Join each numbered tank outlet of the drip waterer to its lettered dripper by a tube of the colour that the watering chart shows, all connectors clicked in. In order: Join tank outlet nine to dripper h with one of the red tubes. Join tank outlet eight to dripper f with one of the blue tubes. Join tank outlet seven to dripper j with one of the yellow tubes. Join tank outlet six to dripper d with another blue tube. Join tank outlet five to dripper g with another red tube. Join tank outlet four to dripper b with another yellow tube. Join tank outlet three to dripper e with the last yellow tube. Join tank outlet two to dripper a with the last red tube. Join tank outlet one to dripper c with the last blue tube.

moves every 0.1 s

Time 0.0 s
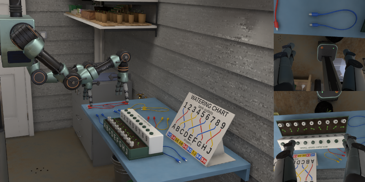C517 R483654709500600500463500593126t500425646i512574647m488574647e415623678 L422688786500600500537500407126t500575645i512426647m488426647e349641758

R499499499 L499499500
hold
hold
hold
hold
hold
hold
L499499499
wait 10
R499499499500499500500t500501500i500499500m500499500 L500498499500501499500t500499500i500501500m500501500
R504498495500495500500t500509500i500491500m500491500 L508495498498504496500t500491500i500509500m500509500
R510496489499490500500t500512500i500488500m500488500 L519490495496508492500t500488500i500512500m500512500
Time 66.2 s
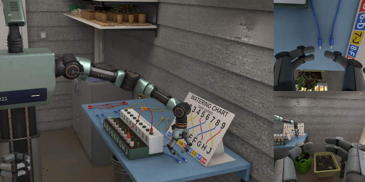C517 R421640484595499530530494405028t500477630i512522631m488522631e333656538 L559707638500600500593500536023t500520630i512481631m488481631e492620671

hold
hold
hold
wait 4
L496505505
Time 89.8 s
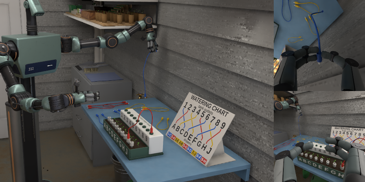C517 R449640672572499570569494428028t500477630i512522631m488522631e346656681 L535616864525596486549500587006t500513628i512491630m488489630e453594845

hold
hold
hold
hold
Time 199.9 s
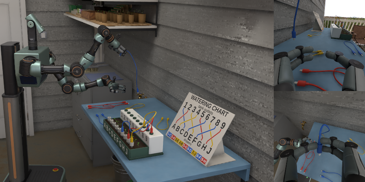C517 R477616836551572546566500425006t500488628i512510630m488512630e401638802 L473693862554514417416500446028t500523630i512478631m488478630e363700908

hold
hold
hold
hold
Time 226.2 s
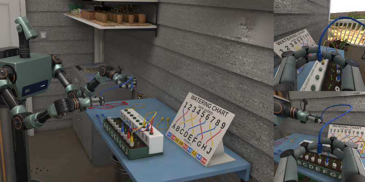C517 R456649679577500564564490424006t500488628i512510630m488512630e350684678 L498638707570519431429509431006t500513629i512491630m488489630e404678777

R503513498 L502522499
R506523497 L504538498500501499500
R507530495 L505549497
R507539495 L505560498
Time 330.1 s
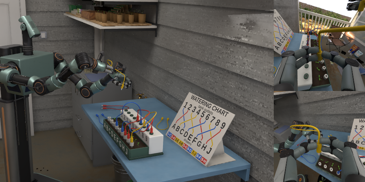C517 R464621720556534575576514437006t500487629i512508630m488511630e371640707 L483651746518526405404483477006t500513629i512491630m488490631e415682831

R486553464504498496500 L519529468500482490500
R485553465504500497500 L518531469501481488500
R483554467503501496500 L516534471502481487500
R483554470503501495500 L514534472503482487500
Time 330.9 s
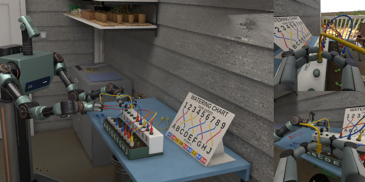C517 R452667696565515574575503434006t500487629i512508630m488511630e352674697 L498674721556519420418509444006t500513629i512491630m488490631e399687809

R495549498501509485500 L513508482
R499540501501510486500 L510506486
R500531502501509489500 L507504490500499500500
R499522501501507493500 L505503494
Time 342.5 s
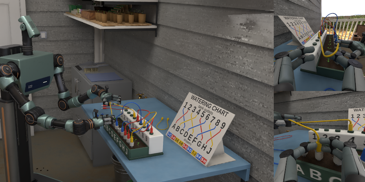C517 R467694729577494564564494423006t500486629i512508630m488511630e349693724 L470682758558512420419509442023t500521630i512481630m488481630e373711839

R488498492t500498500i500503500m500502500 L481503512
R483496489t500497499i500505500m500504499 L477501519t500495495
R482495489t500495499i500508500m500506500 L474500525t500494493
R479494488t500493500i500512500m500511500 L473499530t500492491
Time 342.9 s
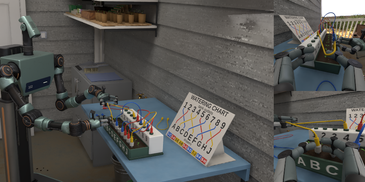C517 R463694724577495564564495423014t500482629i512512630m488514630e345696723 L464684762559512420419509442027t500524635i512481630m488481630e367713844

R475493487m500508501 L473498532
R472496481 L483499523t500500499
R472500474 L492501510t500503503
R475501474 L498501502
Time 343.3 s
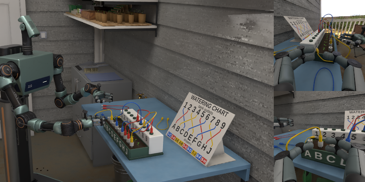C517 R452692718577495564564494423028t500477629i512522630m488522631e337700718 L456683773558512419419509443020t500518627i512481630m488481630e363712858

R479499480 Lt500502502
R488497491 Lt500501501
R495498499 Lt500501501
hold
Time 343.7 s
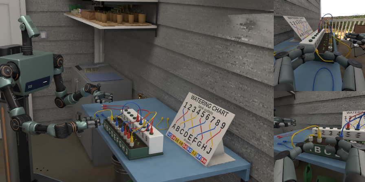C517 R446692712577495564564495423028t500477629i512522630m488522631e332701714 L456683773558512419418509443022t500520629i512481630m488481630e363712859

hold
hold
hold
hold
hold
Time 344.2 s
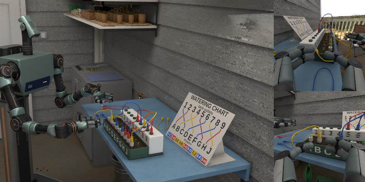C517 R446692712577494564564495423028t500477629i512522630m488522631e332701714 L456683772558512419418509443022t500520629i512481630m488481630e363712859

R504496504496500500500t500502499m500499499
R511494509493500501500t500505499i500498500m500497499
R523496519t500502500i500499500m500499500 L499499501
R531502526498501501500t500503499i500498499m500497499
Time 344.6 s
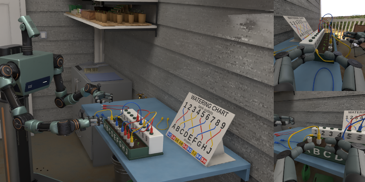C517 R451691715577499564564491424023t500480629i512521630m488520630e337699716 L456683772558512419419509443022t500520629i512481630m488481630e363712859

R529504527499501501500t500505498i500495498m500495498
R521503521t500506497
R510501512t500498501i500501501m500500501
Rt500495503i500502502m500503502
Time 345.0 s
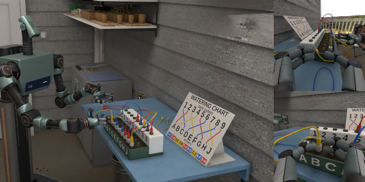C517 R461693724577500564563491423016t500484627i512517629m488516629e344697722 L456684773558512419419508443022t500520629i512481630m488481630e363712859

hold
Rt500498501
R499499500500499500500
hold
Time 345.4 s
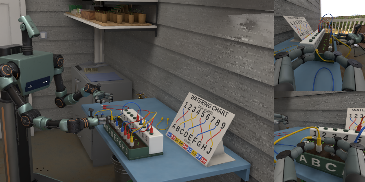C517 R461693724577500564564491423023t500480629i512519630m488519630e344697722 L456683773558512419418509443022t500520629i512481630m488481630e363712859

hold
hold
hold
R499499500
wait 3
R501499502
R504499504
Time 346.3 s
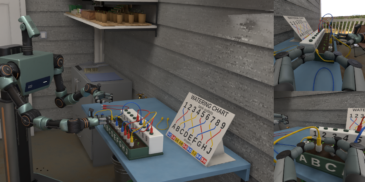C517 R461693724577500564564491424023t500480629i512519630m488519630e345696722 L456683773558512419418509443022t500520629i512481630m488481630e363712859

R507500507
R508500509
R509501510
R509500510
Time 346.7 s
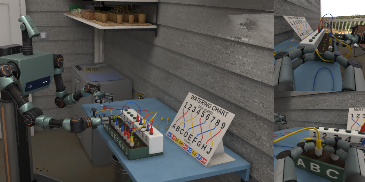C517 R465693727577500564564491424023t500480629i512519630m488519630e348694723 L456683773558512419418509443022t500520629i512481630m488481630e363712859

R507500507
R505499505
R502499503
hold
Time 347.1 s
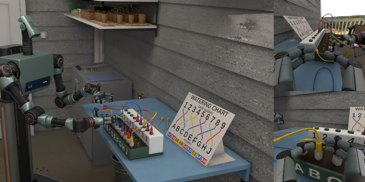C517 R468694730577500564564491424023t500480629i512519630m488519630e350693724 L456683773558512419418509443022t500520629i512481630m488481630e363712859

hold
hold
Rt500506500i500495500m500495500
hold
Ri500495500m500495500
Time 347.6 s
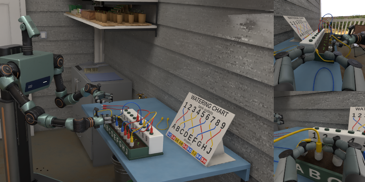C517 R468694730577500564564491424014t500484629i512515631m488515631e350693724 L456683773558512419418509443022t500520629i512481630m488481630e363712859

Rt500498500i500495500m500495500
R499499500i500495500m500495500
Ri500495500m500495500
Ri500495500m500501500
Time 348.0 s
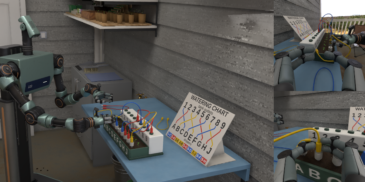C517 R468694729577500564564491424012t500482629i512510631m488511631e350693724 L456684773558512419418509443022t500520629i512481630m488481630e363712859

Ri500495500m500501500
Rt500501500i500499500m500499500
Rt500506497i500497497m500494497
Rt500511494i500493495m500490495
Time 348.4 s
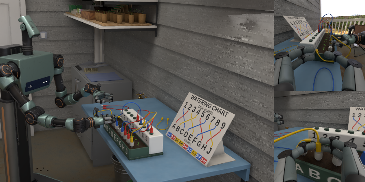C517 R468694730577500564564491424008t500484629i512508630m488510630e350693724 L456683773558512419418509443022t500520629i512481630m488481630e363712859

Rt500514492i500490493m500488493
Rt500513493i500489494m500488494
Rt500513493
hold
Rt500513493
Ri500489494
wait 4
R499499500
R499497500
R499495500500500499500
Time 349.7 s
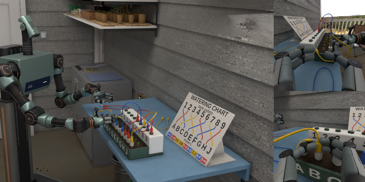C517 R468694729577500564564491424006t500486629i512507630m488510631e350693724 L456684773558512419418509443022t500520629i512481630m488481630e363712859

R499494500
R499492500501500499500t500513492m500487493
R498491500
R498490500
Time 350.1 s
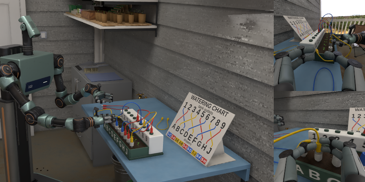C517 R468692729577499564564491424005t500486629i512507630m488509631e350693724 L456684773558512419418508443022t500520629i512481630m488481630e363712859

R498492501500500499500
R499497501
R500496500
R500491500499500501500
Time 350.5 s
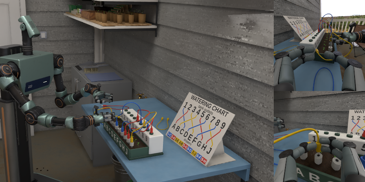C517 R468690729577499564564491424005t500486629i512507630m488510631e350693724 L456684773558512419418509443022t500520629i512481630m488481630e363712859

R499485500
R498479501499500501500
R498485500
hold
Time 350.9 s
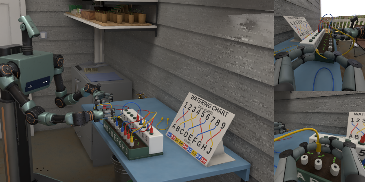C517 R467684730577500564564490424005t500486629i512507630m488510631e350693725 L456683773558512419418509443022t500520629i512481630m488481630e363712859

R499499500
hold
hold
hold
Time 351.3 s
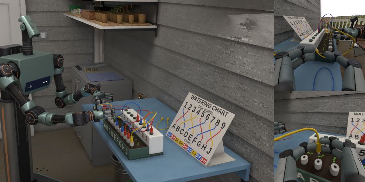C517 R468684729577500564564491424005t500486629i512507630m488510631e350692725 L456683773558512419418509443022t500520629i512481630m488481630e363712859

hold
hold
hold
hold
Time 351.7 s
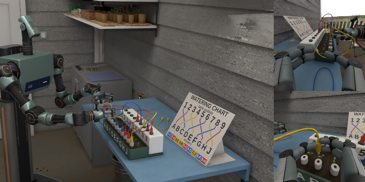C517 R468684730577500564564491424005t500486629i512507630m488510631e350693725 L456683773558512419418509443022t500520629i512481630m488481630e363712859

hold
hold
hold
hold
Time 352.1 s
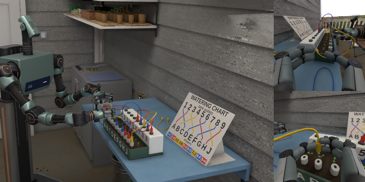C517 R468684730577500564564491424005t500486629i512507630m488510631e350693725 L456683773558512419418509443022t500520629i512481630m488481630e363712859

hold
hold
hold
hold
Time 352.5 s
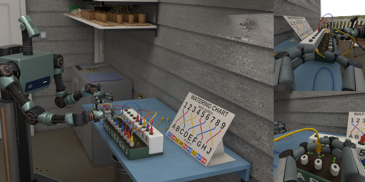C517 R468684730577500564564491424005t500486629i512507630m488510631e350693725 L456683773558512419418509443022t500520629i512481630m488481630e363712859

hold
hold
hold
hold
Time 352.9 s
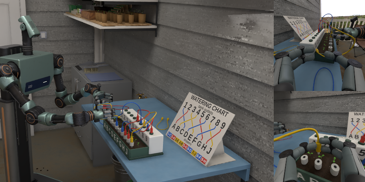C517 R468684730577500564564491424005t500486629i512507630m488510631e350693725 L456683773558512419418509443022t500520629i512481630m488481630e363712859

hold
hold
hold
hold
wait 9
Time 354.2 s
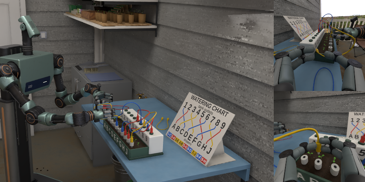C517 R468684730577500564564491424005t500486629i512507630m488510631e350693725 L456683773558512419418509443022t500520629i512481630m488481630e363712859

hold
hold
hold
hold
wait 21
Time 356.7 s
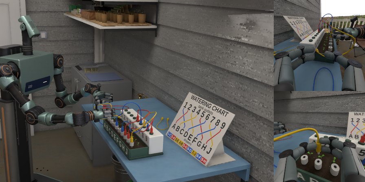C517 R468684730577500564564491424005t500486629i512507630m488510631e350693725 L456683773558512419418509443022t500520629i512481630m488481630e363712859

hold
hold
hold
hold
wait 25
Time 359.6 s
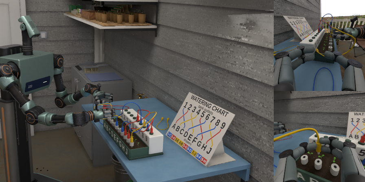C517 R468684730577500564564491424005t500486629i512507630m488510631e350693725 L456683773558512419418509443022t500520629i512481630m488481630e363712859

hold
hold
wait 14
R499494500 Lt500503500i500497500m500497500
R499489500
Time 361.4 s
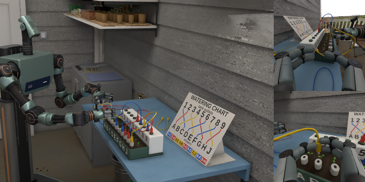C517 R468683729577500564564491424005t500486629i512507630m488510631e351692724 L456683773558512419418509443023t500521629i512481630m488480630e363712859

R499483501500499500500
R501480502499499501500
R506473507496496504500
R510466512492493509500
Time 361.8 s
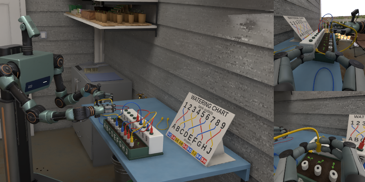C517 R469676730575503566566490425005t500486629i512507630m488510631e353690724 L456683773558512419418509443028t500523629i512478630m488478630e363712859

R513459516488491514500
R513458517485492518500
R509456515483494521500
R503456511482497523500
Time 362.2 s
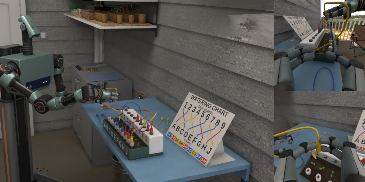C517 R474660737563533570576494435005t500486629i512507630m488510631e368670722 L456684773558512419419509443028t500523629i512478630m488478630e363712859

R497454505481501523500
R492452502481506523500 L498499501
R487448500483511523500 L496499508500499500500
R485445500486516522500 L493499516
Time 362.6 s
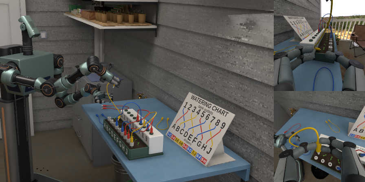C517 R472642738550568554571503430005t500486629i512507630m488510631e377644724 L456684774558512420419508442028t500523629i512478630m488478630e363712861

R488444504494521518500 L488496523
R493446509503525513500 L487492524
R502454514513524507500 L501482510499503501500
R509458515521523502500 L520473494498506502500
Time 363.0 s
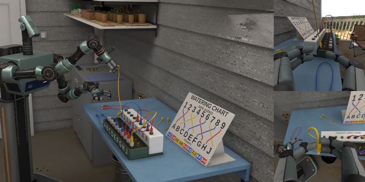C517 R469620741550577540544517412005t500486629i512507630m488510631e378624728 L453680782557512419418508443028t500523629i512478630m488478630e367706878

R510456514524523501500 L533468482498509502500
R507450512524524502500 L535469478499511503500
R502443514523524502500 L530470479501514504500
R499443515521522502500 L524472483502517504500
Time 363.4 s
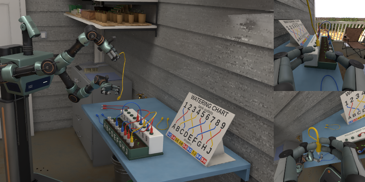C517 R474601746563564544513547413005t500486629i512507630m488510631e376615729 L467668773544513411410503456028t500523629i512478630m488478630e388703868

R498444516520520502500 L522472484501517503500
R498450514519518501500 L522474484500515502500
R498461511516515500500 L517478484499512501500
R498473506512510499500 L511483487499509500500
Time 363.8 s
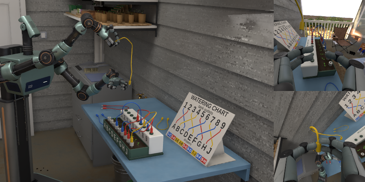C517 R474580753573554542491569428005t500486629i512507630m488510631e373604732 L475658767523515404403500477028t500523629i512478630m488478630e405694856

R497485503506505499500 L504490492
hold
R497499500501500500500 L498499500500500500500
hold
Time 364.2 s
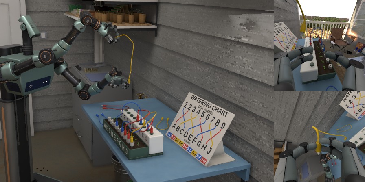C517 R474577754575551542489573432005t500486629i512507630m488510631e373602733 L476656765518514403402500481028t500523629i512478630m488478630e408692853

R498500499 L499499500
hold
hold
hold
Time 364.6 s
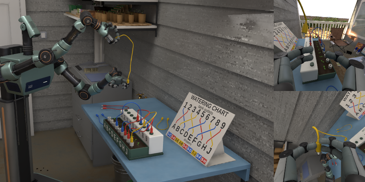C517 R474577753575551542488573433005t500486629i512507630m488510631e373602733 L476656765518514403402500481028t500523629i512478630m488478630e408692853

R496500499 L498499499
R496500499
hold
hold
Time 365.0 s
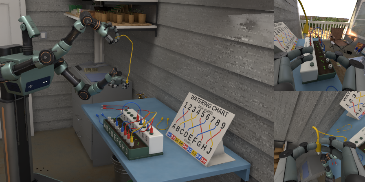C517 R474577753575551542488573433005t500486629i512507630m488510631e373603732 L476656765518514403402500481028t500523629i512478630m488478630e408692853

hold
hold
hold
L499498499
